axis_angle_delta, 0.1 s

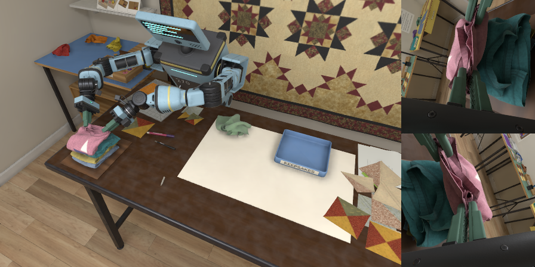R 730 -172 131, 70 56 -45, 58 -8 81, 4. L 714 -72 126, 76 -45 -46, -54 -5 -84, 8. Base. Camera 1256 733 900, -64 -37 -68, -50 87 -1

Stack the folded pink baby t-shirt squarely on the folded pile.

right position: -0.7 0.0 -0.8; rotation: -0.54 0.84 0.01 0.8; gripper: 0.0
left position: -0.7 0.0 -0.8; rotation: 0.26 0.96 0.00 0.7; gripper: 0.7
base: 0.0 0.0 0.0
